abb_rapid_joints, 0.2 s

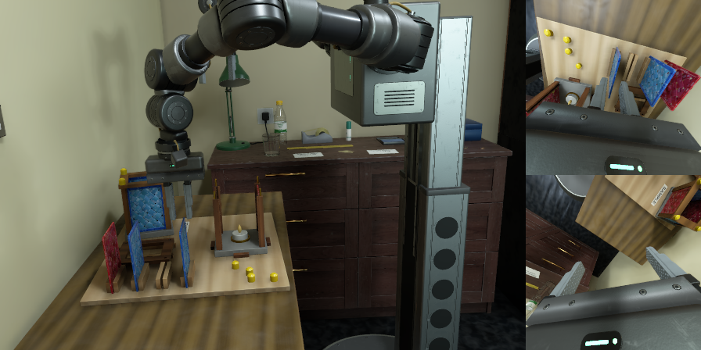R joints 135 27 -116 113 -71 35 -142, 466 -203 396, 0 0 -100, 71 71 0, 110. L joints 105 36 -124 96 -65 10 59, 542 317 161, -2 0 -100, 100 1 -2, 22. Torso joints 789. Base. Camera 414 1244 488, -5 -96 -27, -100 6 -5
T_ROB_R: MoveAbsJ [134.8,27.0,-115.7,113.1,-71.3,34.8,-142.1], vmax, fine, tool0;
T_ROB_R: g_MoveTo 110.0;
T_ROB_L: MoveAbsJ [104.8,36.3,-123.5,95.9,-64.7,10.2,58.7], vmax, fine, tool0;
T_ROB_L: g_MoveTo 22.2;
Set_torso [789.0];
Set_base [0.0,0.0,0.0];

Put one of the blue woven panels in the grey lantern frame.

T_ROB_R: MoveAbsJ [134.8,27.0,-115.7,113.0,-71.3,34.8,-142.2], vmax, fine, tool0;
T_ROB_L: MoveAbsJ [103.5,36.1,-123.7,95.2,-63.9,9.4,57.9], vmax, fine, tool0;
Set_base [0.1,0.0,0.0];
